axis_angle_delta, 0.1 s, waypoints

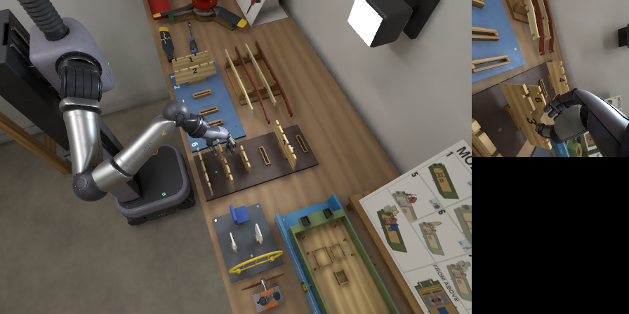R 400 -405 104, -2 -38 -92, 100 3 -3, 21, tips 13 23 104, 18 57 105, 4 56 105, -10 57 102. Base. Camera 333 -822 843, 12 46 -88, 95 -32 -4

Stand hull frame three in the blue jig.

position: 0.2 -0.1 -3.4; rotation: 0.26 0.05 0.97 0.6; thumb: 0.0 0.0 0.0
base: 0.0 0.1 0.0
